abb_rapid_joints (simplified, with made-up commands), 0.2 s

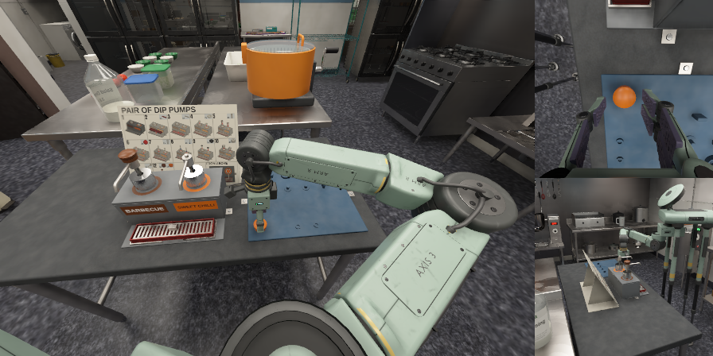R joints 43 99 -79 133 -76 92 -22, 537 145 860, 0 0 -100, 92 39 0, 57. Torso joints 602. Base. Camera 234 25 1336, 69 22 -69, 30 -95 0
MoveAbsJ [42.8,99.4,-78.7,132.8,-75.5,91.7,-21.9], v10, fine, tool0;
g_MoveTo 56.7;
Set_torso [602.0];
Set_base [0.0,0.0,0.0];

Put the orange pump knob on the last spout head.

MoveAbsJ [42.9,98.8,-80.0,133.0,-76.9,91.1,-21.9], v30, fine, tool0;
